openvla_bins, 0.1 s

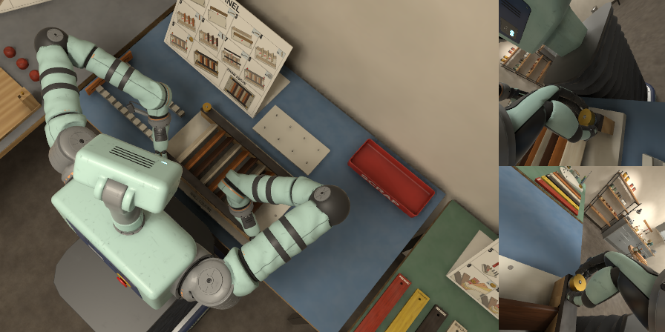R 4 189 1413, -6 32 95, 40 87 -27, 30, tips 12 19 104, 20 61 105, 5 61 106. L -265 -45 1477, -6 32 95, -18 -94 30, 29, tips 13 -18 104, 20 -60 105, 5 -61 106. Base. Camera 2305, 5 -32 -95

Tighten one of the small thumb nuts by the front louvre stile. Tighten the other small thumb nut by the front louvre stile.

128 128 128 128 118 97 67 128 130 128 128 126 128 128 126 128 128 127 128 130 118 96 70 128 126 128 128 130 128 128 130 128 128 128 128
